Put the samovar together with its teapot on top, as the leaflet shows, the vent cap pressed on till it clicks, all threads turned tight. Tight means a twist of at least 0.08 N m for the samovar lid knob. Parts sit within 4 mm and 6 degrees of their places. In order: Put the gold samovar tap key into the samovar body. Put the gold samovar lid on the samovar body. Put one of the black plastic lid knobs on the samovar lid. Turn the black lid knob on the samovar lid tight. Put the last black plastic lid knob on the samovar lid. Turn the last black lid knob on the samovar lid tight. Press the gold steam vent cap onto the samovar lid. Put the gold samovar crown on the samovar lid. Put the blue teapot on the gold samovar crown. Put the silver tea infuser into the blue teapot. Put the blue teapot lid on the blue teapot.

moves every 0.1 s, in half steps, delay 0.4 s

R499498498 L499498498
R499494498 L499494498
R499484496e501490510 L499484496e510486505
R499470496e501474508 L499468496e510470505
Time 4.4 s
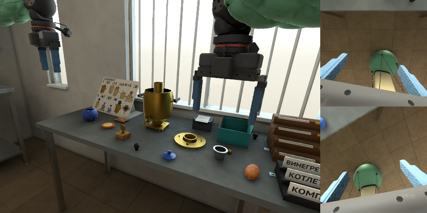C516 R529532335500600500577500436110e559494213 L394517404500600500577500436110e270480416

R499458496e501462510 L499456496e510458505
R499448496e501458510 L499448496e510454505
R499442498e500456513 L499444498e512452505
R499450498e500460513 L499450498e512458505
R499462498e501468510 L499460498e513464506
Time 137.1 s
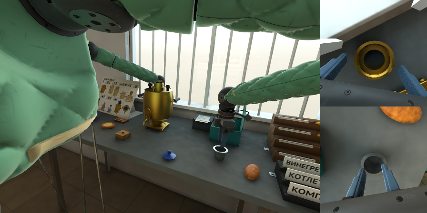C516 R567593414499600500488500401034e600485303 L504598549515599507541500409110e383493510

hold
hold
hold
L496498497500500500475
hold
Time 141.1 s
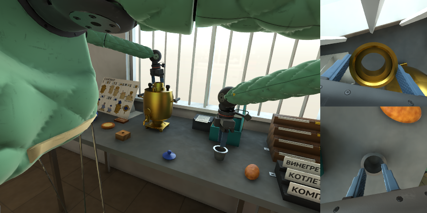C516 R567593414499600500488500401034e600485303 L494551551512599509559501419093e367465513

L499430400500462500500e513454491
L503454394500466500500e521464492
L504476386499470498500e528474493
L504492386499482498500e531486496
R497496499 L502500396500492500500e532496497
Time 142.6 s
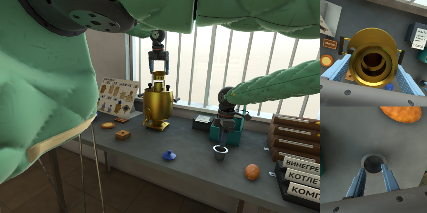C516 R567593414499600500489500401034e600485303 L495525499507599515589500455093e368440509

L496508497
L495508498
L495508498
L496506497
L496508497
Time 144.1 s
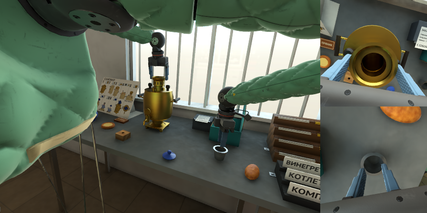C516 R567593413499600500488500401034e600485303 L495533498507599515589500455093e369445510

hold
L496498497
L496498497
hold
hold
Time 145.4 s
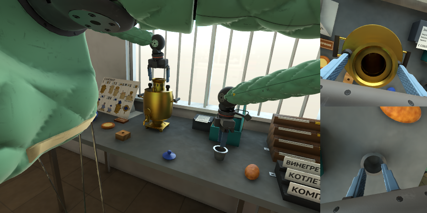C516 R567593413499600500488500401034e600485303 L495535498507599515589500455108e370446510

L497480499
L493460499
L478442504500498500500
L456438511498494501500e462476496
L423450520497490499500e436480496
L398472528498486501500e414496498
L385498533496480502500e407510497
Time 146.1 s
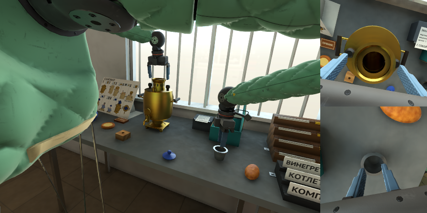C516 R567593414499600500489500401034e600485303 L493528499507599515589500455108e367443510

L385520533495478503500e409522496
L390538530496476502500e415528495
L394550529496474502500e419532494
L395556528495474503500e422540492
L398558529494474501500e428542489
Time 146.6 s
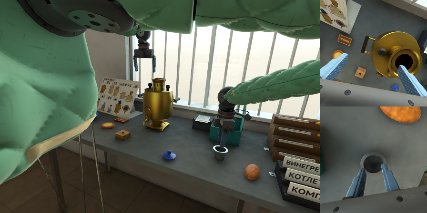C516 R567593413499600500489500401034e600485303 L470523506505599513594500467108e347439509

L398560529496472500500e426540486
L397560527496470500500e427540483
L397562527494470501500e430544481
L400560528496472500500e436538478
L401560529496474500500e437538476
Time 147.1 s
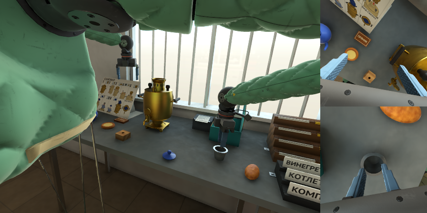C516 R567593413499600500489500401034e600485303 L442538515501600509600499491108e321448506

L401558529496474500500e437536473
L398560528496474500500e441536471
L400560528497474499500e442534469
L398560529497476499500e444532468
L397558531497480499500e448530468
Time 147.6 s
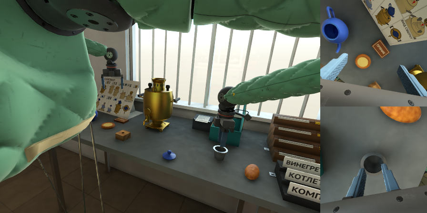C516 R567593413499600500489500401034e600485303 L412557524499600504598500521108e295460497

L401558529497484499500e456528470
L401562529497486499500e462530472
L407556529e468522476
L418552523500496500500e478518482
L441542516e492514493
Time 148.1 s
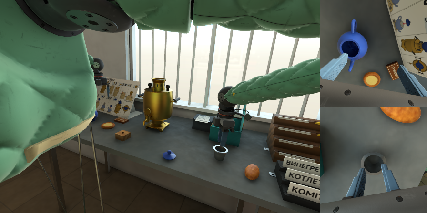C516 R567593413499600500488500401034e600485303 L388572532500600501592500539108e280467489

L461530511
L482512504
hold
hold
L501496497
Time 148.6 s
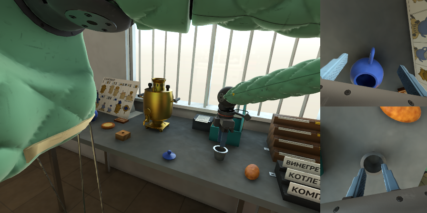C516 R567593414499600500488500401034e600485303 L366587538500600500590500545108e270473481

hold
hold
L501498497
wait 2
L501496497
hold
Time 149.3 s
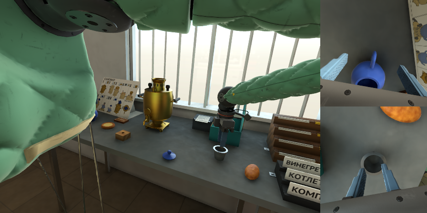C516 R567593414499600500489500401034e600485303 L365588539500600500590500545108e269473480

hold
L499512498500502500460
L499528498500502500460
L499536498500500500460
L502540499502500499460
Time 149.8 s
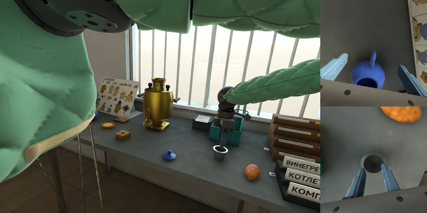C516 R567593414499600500489500401034e600485303 L366588539500600500590500544108e270473480

L499542498500500500473e518532513
L499540498500500500500
L499538498
L499530498
L499514498
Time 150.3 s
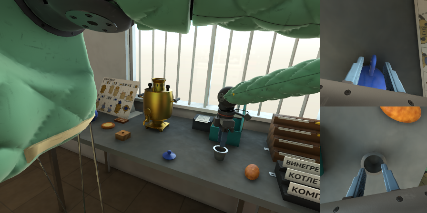C516 R567593414499600500489500401034e600485303 L366597539500600500590500544036e272476482

L501504497
hold
hold
L499496498500500500464
hold
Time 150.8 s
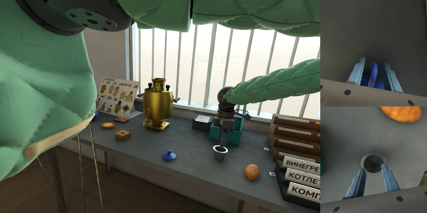C516 R567593414499600500489500401034e600485303 L366606539500600500590500544036e274481484

hold
hold
hold
hold
hold
hold
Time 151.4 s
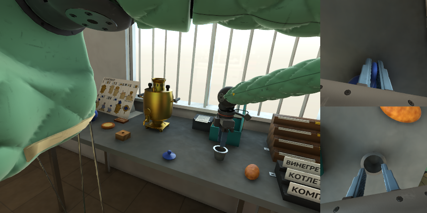C516 R567593414499600500488500401034e600485303 L366605539500600500590500544010e274481484

L499478498
L501456497
L516426492e497480499
L531404487e502470504
L551398481500496500500
L568400475500492500500
L580406471498488501500
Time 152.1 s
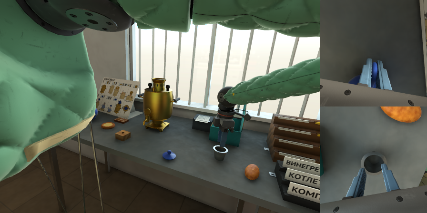C516 R567593414499600500488500401034e600485303 L367597538500600500590500544010e272478482

L585410469497486499500e547472537
Re501506511 L588414470497484499500e552470541
L589416467499482498500e555472539
L588420465499482498500e557474539
L590416466499482498500e568470542
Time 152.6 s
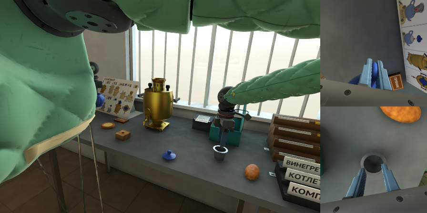C516 R567593414499600500488500401034e600485303 L386571532500600501586500551010e276471486

L589418467498482501500e572472542
L589418467497480499500e579468541
L587420468499480498500e574466537
L586416471499480498500e575462534
L586418471499480498500e579466532
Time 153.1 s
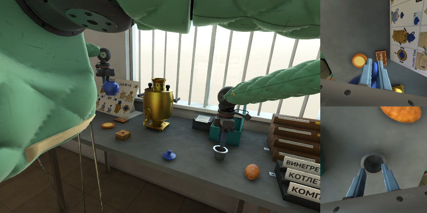C516 R567593414499600500489500401034e600486303 L408552524500600501577500564010e287464493

L589416472499480498500e587460531
L594424473499480498500e597460530
L599438475499482498500e604470529
L609454477499484498500e614476528
L613470480499486498500e620482525
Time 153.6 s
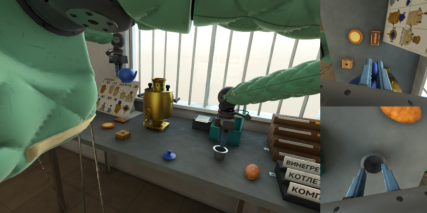C516 R567593414499600500488500401034e600486303 L433530516500600501563500578010e306454502

L607488482499488498500e618494522
L599500484499490498500e614502517
L572508488501492497500
L545510491
L518506496
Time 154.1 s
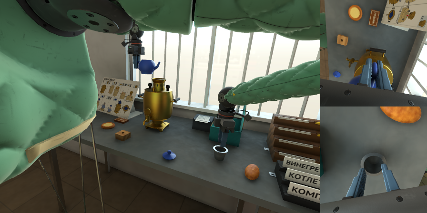C516 R567593414499600500488500401034e600486303 L462518509499600500549500587010e334444508

hold
hold
L497496499499500498500
hold
hold
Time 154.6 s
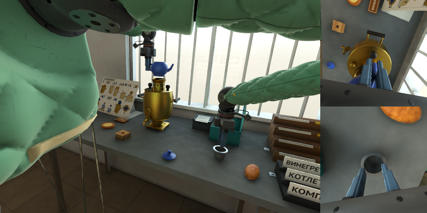C516 R567593414499600500489500401034e600486303 L477521507499600501545500589010e352444510

hold
L495496498
L493496499498500496500
hold
hold
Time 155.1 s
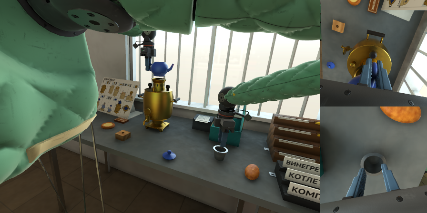C516 R567593413499600500488500401034e600486302 L477521507499600500545500589010e352444510

hold
L499498498
L499502498
L498506496499498498500
L496506497
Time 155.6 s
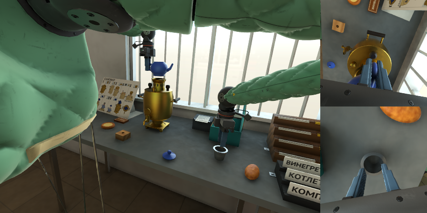C516 R567593414499600500489500401034e600486303 L477521507500600500545500589010e351444510

L496506497
L497506499
L497506499
L497506499
L498506496
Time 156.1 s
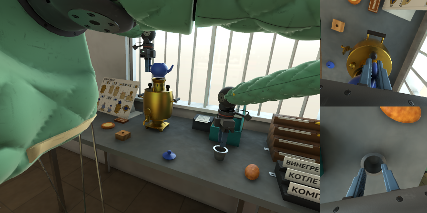C516 R567593413499600500488500401034e600486303 L477523507500600500544500590010e351445511

L498506496
L497506499
L497504499
hold
L496498497
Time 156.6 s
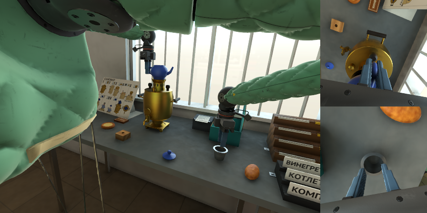C516 R567593414499600500489500401034e600486303 L477526507500600500544500590010e352447511

L497498499
hold
hold
hold
L496498497501500502522
hold
